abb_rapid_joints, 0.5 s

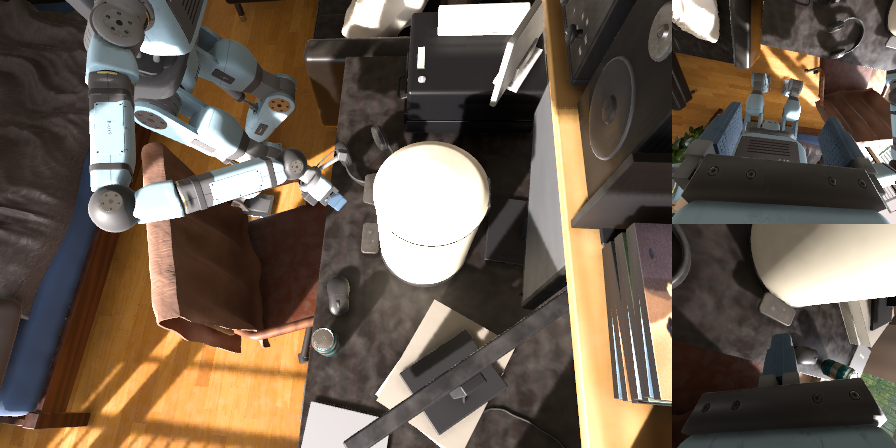R joints 46 77 -69 109 -145 53 -173, 568 -536 189, 59 -21 -78, 50 -66 56, 0. L joints 126 15 -94 87 -55 97 -107, 511 0 650, 0 0 -100, 0 -100 0, 94. Torso joints 345. Camera 754 -1020 1237, -16 37 -92, 99 11 -13
T_ROB_R: MoveAbsJ [46.3,77.1,-69.0,109.2,-144.5,53.0,-172.7], vmax, fine, tool0;
T_ROB_R: g_MoveTo 0.0;
T_ROB_L: MoveAbsJ [126.2,15.0,-93.9,87.4,-55.3,97.1,-106.6], vmax, fine, tool0;
T_ROB_L: g_MoveTo 94.0;
Set_torso [344.7];

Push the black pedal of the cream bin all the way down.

T_ROB_R: MoveAbsJ [77.4,71.9,-108.6,99.4,-143.2,44.1,-172.5], vmax, fine, tool0;
T_ROB_R: g_MoveTo 0.4;
T_ROB_L: MoveAbsJ [126.2,15.0,-93.9,87.3,-55.2,97.2,-106.7], vmax, fine, tool0;
Set_torso [343.7];
